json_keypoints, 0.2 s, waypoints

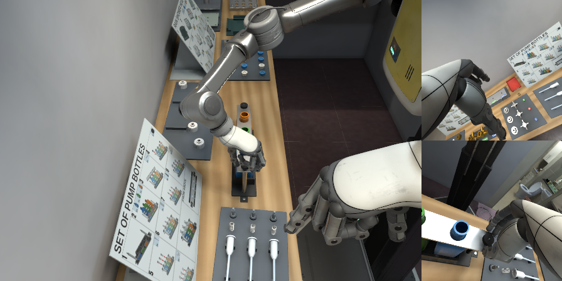R 508 92 992, 0 1 -100, -96 28 0, 33, tips 15 26 134, 26 75 135, 7 75 136, -11 44 71. L 415 539 1388, 0 0 -100, -100 0 0, 74, tips 9 10 133, 16 -112 134, 6 -47 80, -11 -44 72. Base. Camera 550 769 1760, 6 -71 -70, -100 -4 -4
{"right": {"points": [507.8, 90.8, 1112.1, 533.0, 84.3, 992.0, 482.0, 99.0, 992.2], "thumb": [14.6, 26.2, 134.0], "index": [25.8, 75.4, 135.1], "middle": [7.1, 75.4, 135.8], "ring": [-10.8, 43.5, 70.9]}, "left": {"points": [415.2, 538.7, 1508.1, 368.0, 538.5, 1388.2, 461.7, 538.5, 1388.0], "thumb": [8.7, 10.1, 133.0], "index": [16.3, -112.2, 134.2], "middle": [6.3, -47.3, 80.1], "ring": [-11.2, -43.6, 71.8]}, "base": [0.0, 0.0, 0.000]}

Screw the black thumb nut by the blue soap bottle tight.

{"right": {"points": [506.5, 91.7, 1112.4, 533.2, 86.4, 992.5, 480.3, 96.8, 992.4], "thumb": [14.5, 25.3, 133.8], "index": [26.0, 75.9, 135.2], "ring": [-10.8, 43.5, 71.0]}, "left": {"points": [414.4, 537.7, 1508.6, 367.5, 537.7, 1388.7, 461.1, 537.7, 1388.6], "thumb": [8.8, 9.9, 133.1], "index": [16.8, -112.5, 134.8], "middle": [6.3, -47.0, 80.6], "ring": [-11.2, -43.6, 72.0]}, "base": [-0.1, -0.1, -0.001]}
